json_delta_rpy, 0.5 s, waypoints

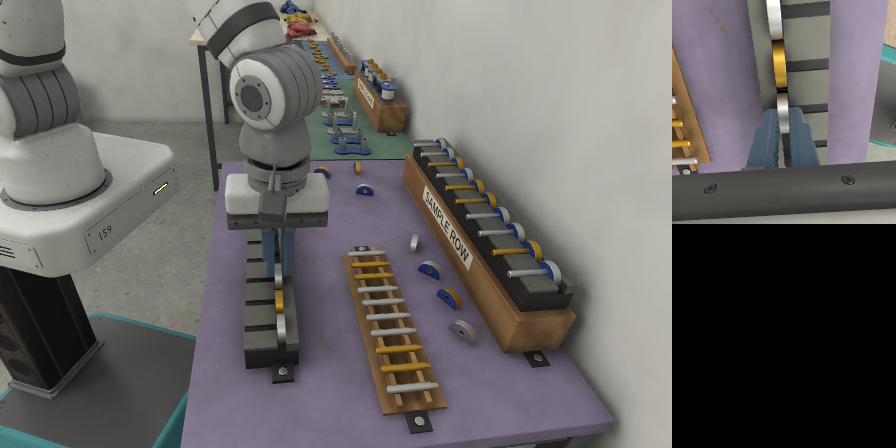R 504 -116 59, -1 1 -100, -92 -40 1, 9. Camera 653 -493 404, -17 81 -57, 97 25 7

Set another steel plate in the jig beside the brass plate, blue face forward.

{"arm": {"position": {"x": 0.2, "y": -0.5, "z": -9.5}, "rotation": {"roll": 0.0, "pitch": -0.2, "yaw": 0.0}, "grip": 0.22}}
